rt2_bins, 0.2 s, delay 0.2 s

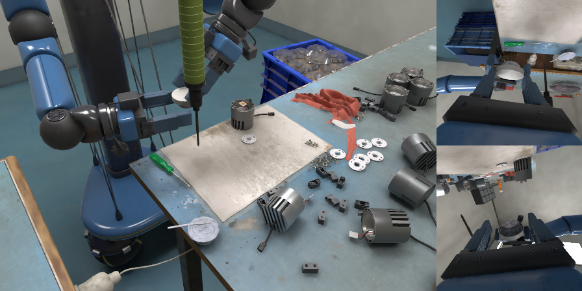R 589 -82 126, 31 95 0, -95 31 0, 78. L 594 -65 163, -12 -66 -74, 98 -18 0, 57. Camera 1094 -367 490, -62 47 -63, 61 79 -1

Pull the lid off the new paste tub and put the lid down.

0 129 132 128 128 128 128 43 128 128 128 128 128 128 130
